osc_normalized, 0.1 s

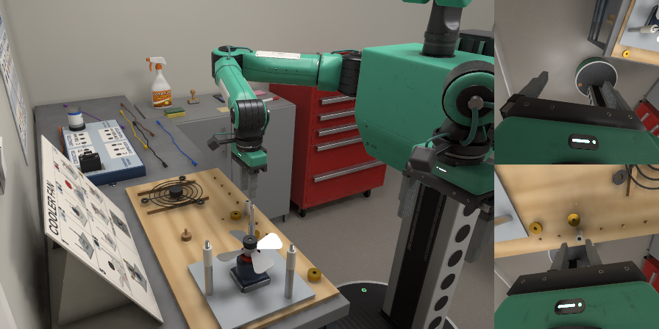R 497 -139 93, 0 0 -100, 1 -100 0, 35. L 436 355 264, 0 0 -100, 0 -100 0, 110. Base. Camera 904 649 605, -41 -80 -44, -89 45 1

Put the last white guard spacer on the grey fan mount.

[-0.005, -0.002, -0.005, 0.000, 0.000, 0.000, 0.37, 0.000, 0.000, 0.000, 0.000, 0.000, 0.000, -1.00, 0.000, 0.000, 0.000]
